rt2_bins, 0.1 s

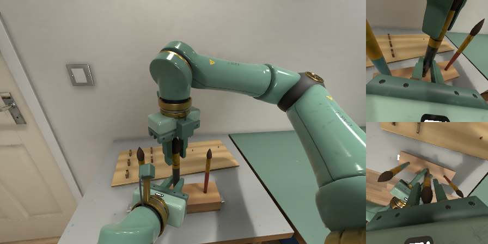R 452 -224 1006, 2 1 -100, 2 -100 -1, 32. L 450 -222 917, 51 -78 -36, -84 -54 0, 19. Base. Head -38 27. Camera 207 -56 1253, 70 -55 -46, -61 -79 0

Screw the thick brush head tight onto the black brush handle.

0 128 128 128 127 128 173 181 128 128 128 128 128 128 255 128 128 128 128 128
